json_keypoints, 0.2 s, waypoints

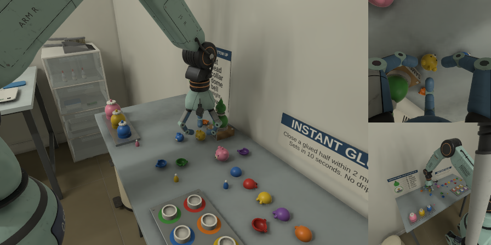R 490 97 831, -1 -1 -100, -50 87 0, 46, tips 0 -31 133, 26 16 132, -27 15 132. Base. Camera 145 -501 1239, 38 79 -47, 89 -45 -4
{"arm": {"points": [490.6, 97.7, 950.5, 506.4, 68.3, 830.7, 473.5, 125.3, 830.4], "thumb": [0.0, -31.2, 132.5], "index": [26.4, 15.6, 132.3], "middle": [-26.8, 15.4, 131.9]}, "base": [0.0, 0.0, 0.000]}

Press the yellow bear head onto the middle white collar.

{"arm": {"points": [491.5, 96.9, 934.5, 505.2, 71.0, 814.6, 476.2, 121.5, 814.5], "thumb": [0.0, -28.2, 131.5], "index": [22.4, 12.6, 130.3], "middle": [-22.8, 13.4, 129.9]}}
